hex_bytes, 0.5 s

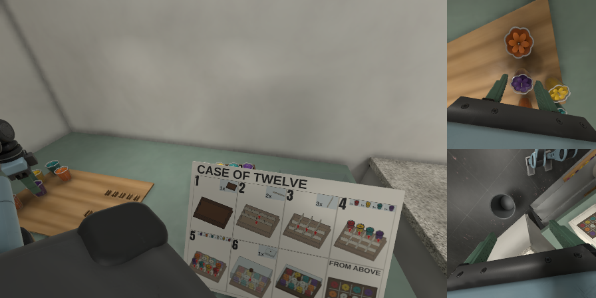R 385 337 -114, -1 100 0, -74 -1 67, 110. L -658 468 453, 1 100 0, -70 0 72, 55. Base. Head 42 35. Camera 526, 0 57 82, 100 0 0

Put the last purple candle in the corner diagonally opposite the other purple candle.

800800800800800800000800800800800800800B46800800800800800
